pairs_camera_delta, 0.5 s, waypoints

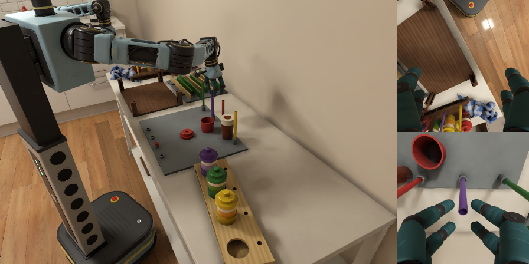R 81 -190 1264, 17 79 59, -41 -49 77, 22, tips 19 -19 131, 19 19 131, -19 19 131, -19 -19 131. L -449 -417 1408, 5 81 59, -100 -1 9, 112, tips 19 66 131, 19 -66 131, -19 -66 131, -19 66 131. Base. Camera 707, -5 -83 -55

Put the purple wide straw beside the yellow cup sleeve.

R: position x=+0 y=+1 z=+1 rotation rx=+0.0 ry=-0.1 rz=-0.2 grip=-12 thumb thumb_x=+0 thumb_y=+7 thumb_z=+0 index index_x=+0 index_y=-5 index_z=+0 middle middle_x=+0 middle_y=-5 middle_z=+0 ring ring_x=+0 ring_y=+5 ring_z=+0 | L: position x=+0 y=+0 z=-1 | base forward=+0 left=+0 turn_left=+0.0
